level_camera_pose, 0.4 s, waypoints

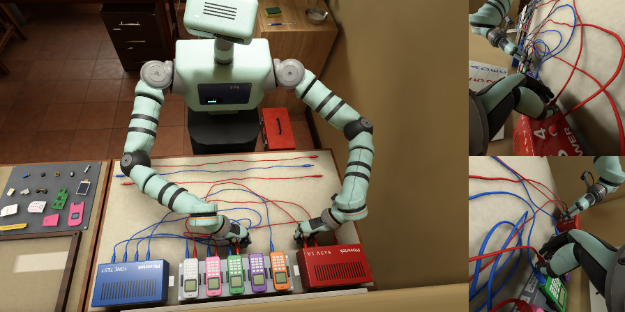R 42 840 168, 3 94 -35, 100 0 7, 15, tips 14 25 103, 21 52 106, 5 52 105. L 264 840 186, 3 94 -35, 100 -1 7, 14, tips 14 -26 104, 20 -53 105, 5 -53 105. Base. Camera 892, 3 86 51, 100 -4 0
R510710292503594465600500507015t500500500i500500500m500500500 L566710296503594465600499507014t500500500i500500500m500500500 B500500500

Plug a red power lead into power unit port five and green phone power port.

R510710295505577436600500508017t499500501i499501500m500502500 L566710299504577436600500507016t499502501
